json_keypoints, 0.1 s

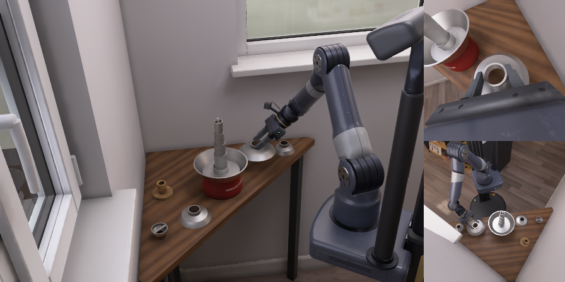R 512 -217 104, 61 40 -68, 54 -84 0, 51. Camera -154 1199 1102, 45 -72 -53, -87 -49 -6
{"arm": {"points": [438.6, -265.0, 186.1, 492.7, -187.3, 104.4, 531.3, -246.6, 104.1]}}

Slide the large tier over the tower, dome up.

{"arm": {"points": [447.3, -268.5, 236.6, 506.7, -196.7, 155.1, 538.5, -248.6, 155.3]}}
